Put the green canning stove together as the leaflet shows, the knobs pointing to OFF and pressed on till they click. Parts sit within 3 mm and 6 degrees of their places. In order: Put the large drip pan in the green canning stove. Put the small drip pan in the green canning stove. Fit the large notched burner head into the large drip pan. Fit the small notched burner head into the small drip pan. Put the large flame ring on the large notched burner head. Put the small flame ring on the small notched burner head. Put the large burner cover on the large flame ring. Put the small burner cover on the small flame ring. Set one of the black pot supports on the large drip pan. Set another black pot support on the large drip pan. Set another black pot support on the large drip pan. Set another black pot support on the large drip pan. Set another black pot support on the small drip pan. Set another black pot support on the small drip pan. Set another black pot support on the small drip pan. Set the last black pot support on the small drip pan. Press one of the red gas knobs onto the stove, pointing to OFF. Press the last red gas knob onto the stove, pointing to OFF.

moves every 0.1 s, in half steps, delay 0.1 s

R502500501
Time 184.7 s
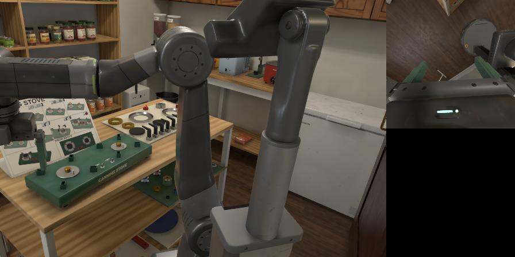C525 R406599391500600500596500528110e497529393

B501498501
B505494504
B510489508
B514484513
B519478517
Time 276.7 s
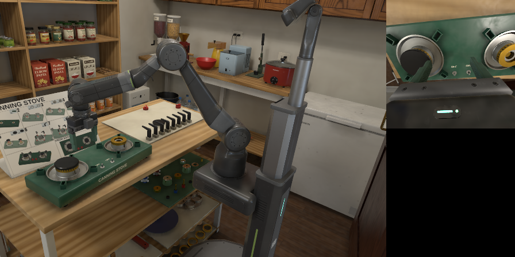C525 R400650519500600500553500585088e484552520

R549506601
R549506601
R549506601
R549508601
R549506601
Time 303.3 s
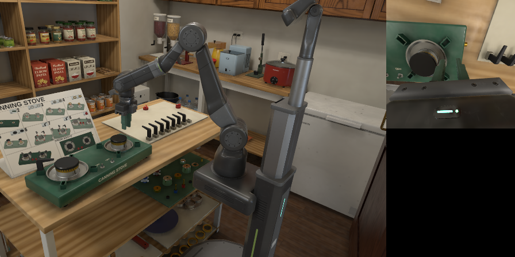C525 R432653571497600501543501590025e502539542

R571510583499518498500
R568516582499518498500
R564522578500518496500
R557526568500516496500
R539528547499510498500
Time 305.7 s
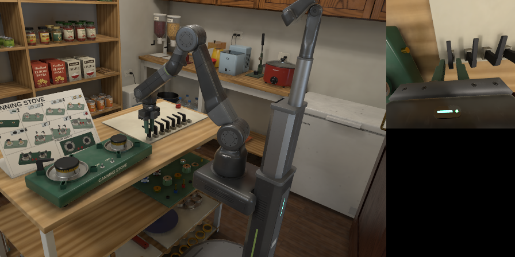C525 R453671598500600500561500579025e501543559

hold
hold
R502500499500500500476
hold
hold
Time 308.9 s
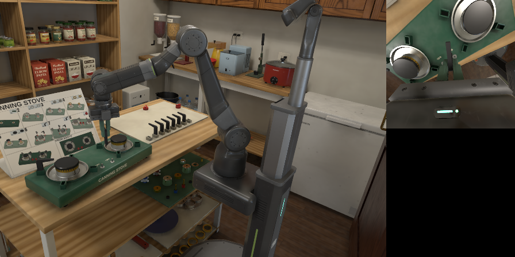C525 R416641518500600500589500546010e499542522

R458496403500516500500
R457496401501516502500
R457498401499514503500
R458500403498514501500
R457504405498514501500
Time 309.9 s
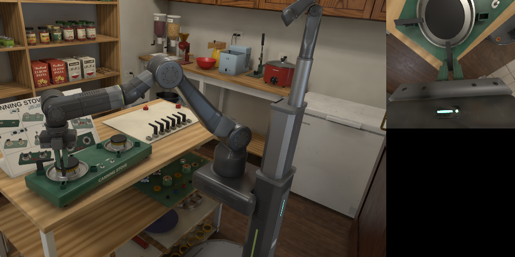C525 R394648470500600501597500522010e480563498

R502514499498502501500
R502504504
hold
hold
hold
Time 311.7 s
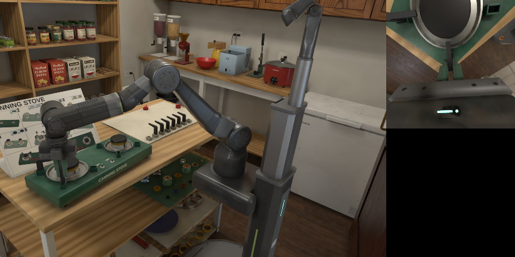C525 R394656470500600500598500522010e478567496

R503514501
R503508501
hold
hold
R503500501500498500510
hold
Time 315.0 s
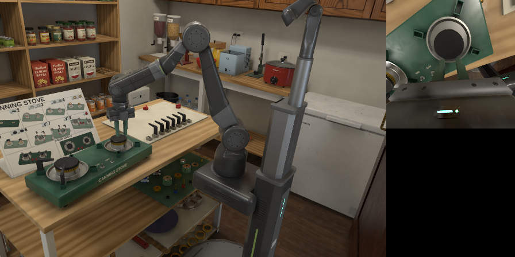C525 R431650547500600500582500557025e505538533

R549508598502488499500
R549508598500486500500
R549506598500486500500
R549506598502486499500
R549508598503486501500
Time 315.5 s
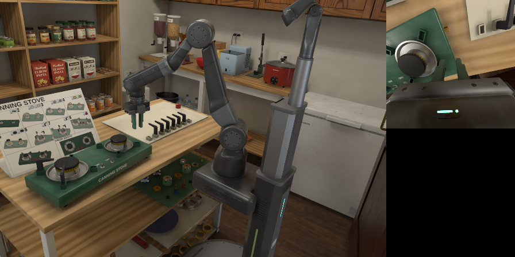C525 R444653574500600499574501567025e510536544

R549512598502486499500
R549514596502486499500
R545520589500488500500
R540526579500488500500
R527528554502492499500
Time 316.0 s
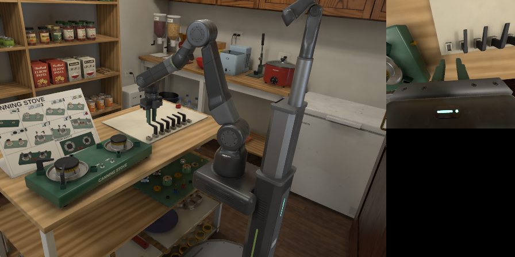C525 R457657600500600499564501577025e511537556

R514524529
R506514508
R503504501
hold
hold
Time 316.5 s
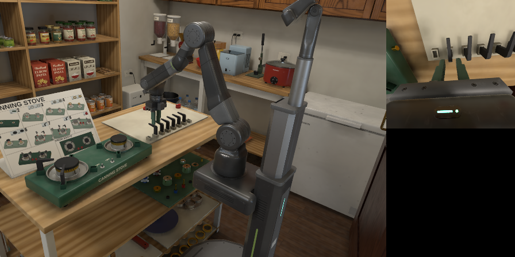C525 R461662608500600500561500579025e509540561

hold
hold
R500500496
hold
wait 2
R502510499500498500500
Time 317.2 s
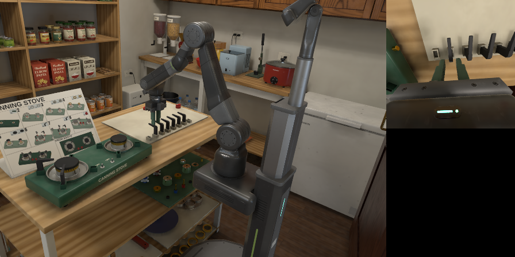C525 R460662608500600500562500579025e508540561

R502522499
R502532499
R502536499
R502532499501500502500
R502526499
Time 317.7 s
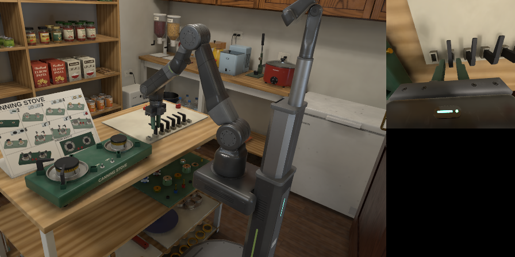C525 R460670608500600500561500579025e505542563

R501514497
hold
R502498499
R502498499500500500476
hold
hold
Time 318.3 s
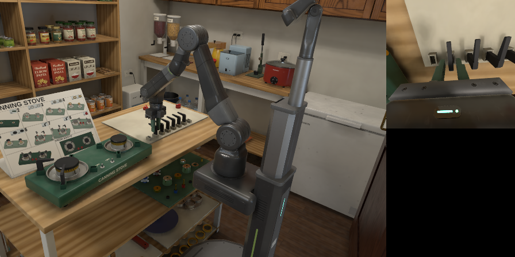C525 R460672608500600500561500579025e503543564

hold
hold
hold
R502484499
R502468499
R502450499
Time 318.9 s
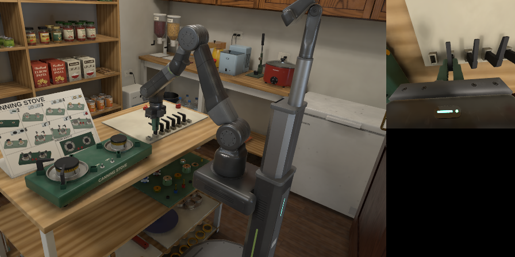C525 R460670608500600500561500579010e503543564

R498440496500498500500
R487428482500486500500
R472424463500472500500
R456436444500458500500
R443452432500448500500
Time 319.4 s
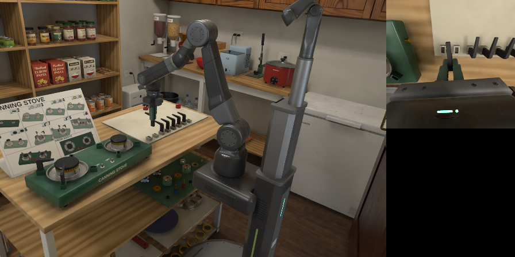C525 R456653602500600500548500587010e511537556

R438468426500444500500
R439476423498444501500
R440482425498444501500
R440484425500442500500
R440486425500442500500
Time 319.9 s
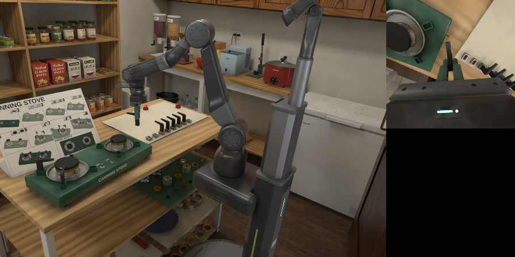C525 R439646582500600500497500600010e509537547

R438486426498442501500
R438484426498444501500
R440484425498444501500
R440486425500442500500
R440486425501442502500
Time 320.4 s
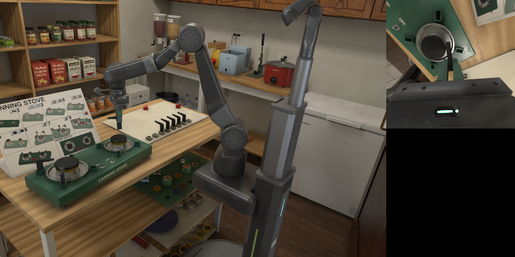C525 R421642562500600500445500584010e501540540

R440484425499444503500
R441484427498444501500
R439484428498442501500
R440486425500442500500
R441488427500444500500
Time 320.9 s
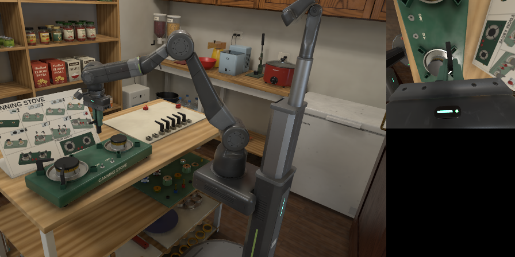C525 R402638539501600500407500537010e489548530

R441492427498444501500
R441502427498444501500
R443518428499444503500
R452542439499452503500
R464560455498466501500
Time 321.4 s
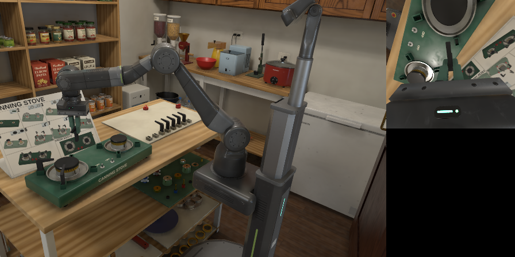C525 R386642519500600500401500487010e476560520

R481556476500482500500
R496538491501492502500
R502516499
hold
hold
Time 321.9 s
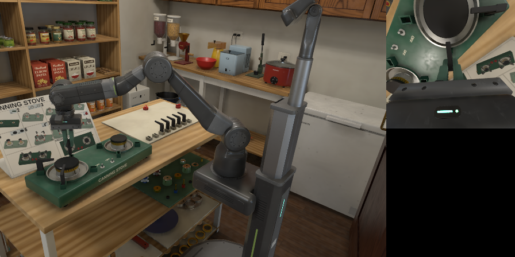C525 R383652516500600500402500478010e472565518

hold
hold
R504496500
R505496502
hold
R504496503
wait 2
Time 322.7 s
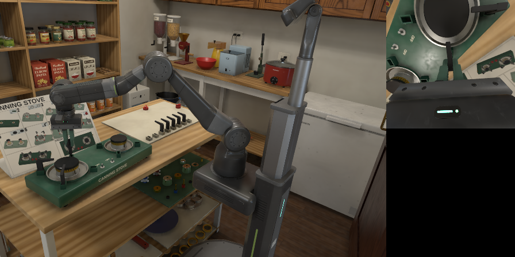C525 R383651517500600500402500478010e472564518

R503502501
R503508501
R503514501498500501500
R504516500
R504516500
R503516501
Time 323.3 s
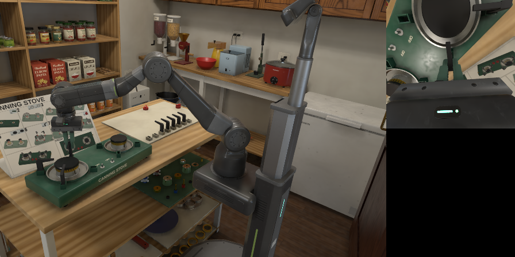C525 R383655517500600499402500478010e471565519

R503518501
R503516501
R503508501
hold
hold
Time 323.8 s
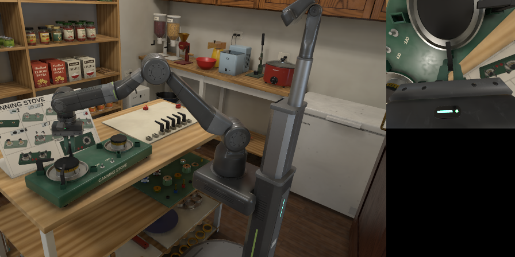C525 R383659517500600499402500478010e470566518

R503498501500500500510
hold
hold
hold
R504498498
hold
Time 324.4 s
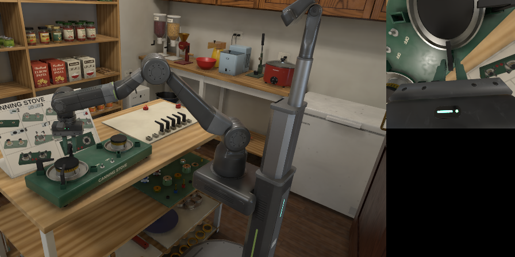C525 R383659517500600499402500478020e470567518

hold
R503498501
hold
R503490501
R503476501
R503458501
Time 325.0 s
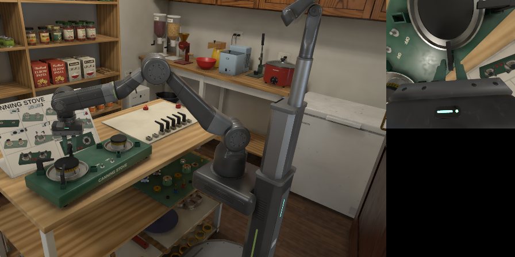C525 R383658517500600499402500478020e470566518

R505444502500502500500
R519446520500514500500
R542458548500534500500
R562474570500548500500
R570488581500556500500
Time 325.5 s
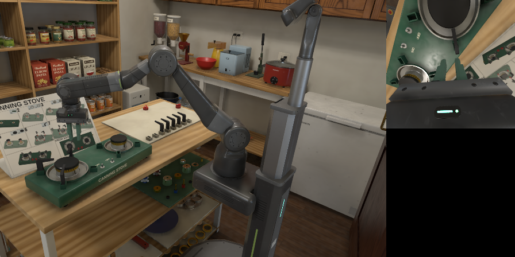C525 R389646524499600499400499495020e476559521

R574500584500558500505
R574506584502558499500
R574506584502558499500
R572508585500558500500
R572508585499558498500
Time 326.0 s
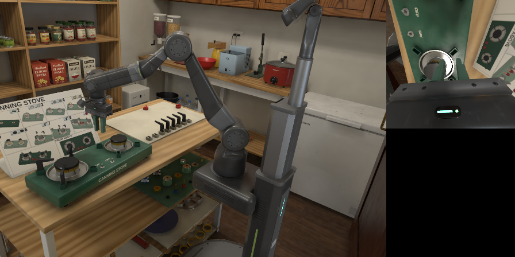C525 R408647547499600500412499548025e489547532

R574508584499558498500
R573508582502558499500
R574508584502558499500
R574508584500558500500
R574508584500558500500
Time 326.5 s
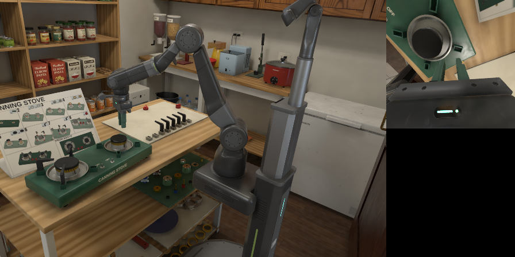C525 R428650570500600500451500587025e500541542

R572508585502558499500
R572508585502558499500
R573508582500558500500
R573510582500558500500
R571510583502558499500
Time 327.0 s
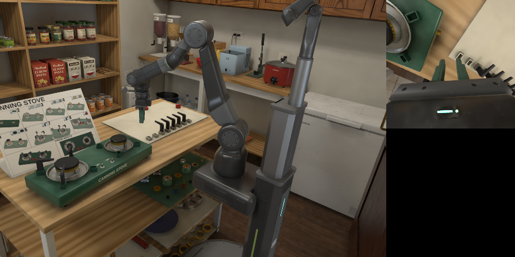C525 R447653593499600499505501600025e508538551

R574512584502558499500
R570518581500556500500
R565526575500554500500
R551530557501542497500
R532528533502524499500
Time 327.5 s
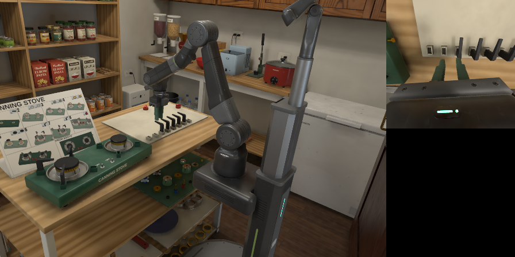C525 R465658614499600500555501584025e512538562

R514520515502510499500
R504508504
R502502499500500500500
hold
hold
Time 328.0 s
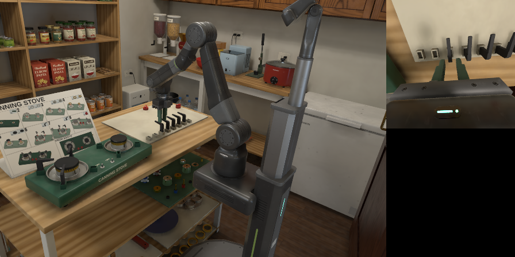C525 R468662618500600500561500579025e511540566

hold
R501498497
R500498496
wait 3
R502510499
R502522499
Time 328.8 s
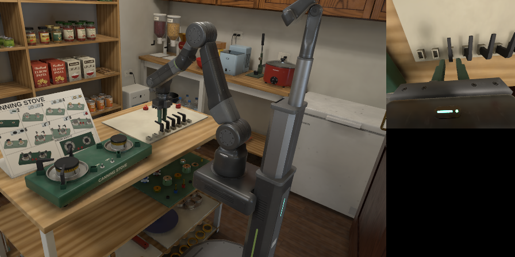C525 R468662617500600500561500579025e511540565

R502532499500502500500
R502536499
R502534499
R502526499
R501512497
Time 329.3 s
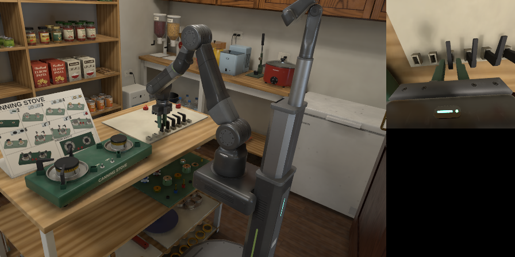C525 R468671617500600500562500579025e506543569

hold
R502498499
R502498499500500500476
hold
hold
hold
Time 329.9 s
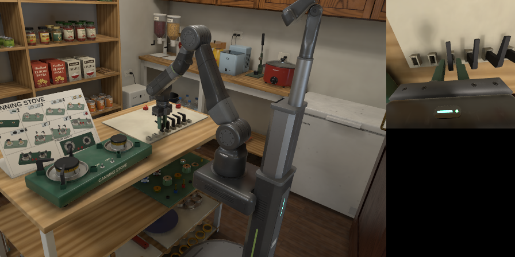C525 R468672617500600500562500579025e505544569

hold
R502500499
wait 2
R502486499
R502470499
R502454499
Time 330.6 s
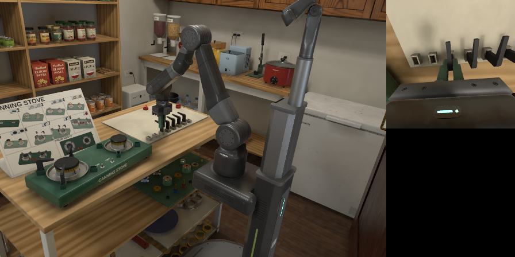C525 R468670617500600500562500579010e506543569

R499442494
R495442467500494500500
R488448437500486500500
R483460412500482500500
R480470403500480500500
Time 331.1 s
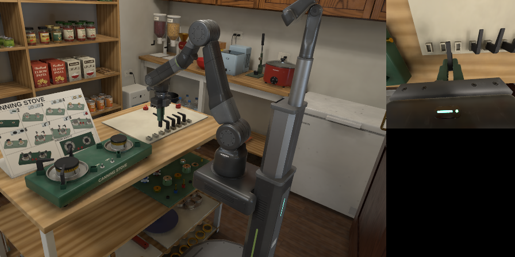C525 R466657608500600500556500583010e514537560

R480478398500480500500
R479482396498480501500
R476486395498478501500
R475486396498478501500
R471486398498480501500
